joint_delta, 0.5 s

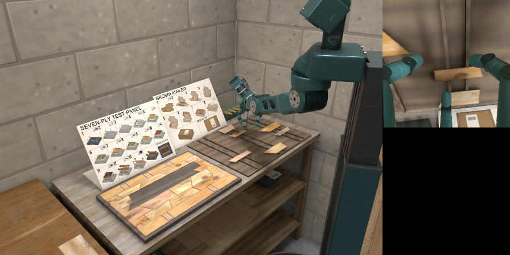R joints 54 59 43 -40 -108 -91, 356 -481 80, 0 5 -100, 90 44 2, 79, tips 0 -48 153, 41 24 152, -42 24 153. Torso joints 606. Base. Camera 118 1162 867, 29 -85 -44, -95 -31 -3

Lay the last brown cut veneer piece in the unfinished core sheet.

R499499502499499500499i500499500m500500500 B500500372
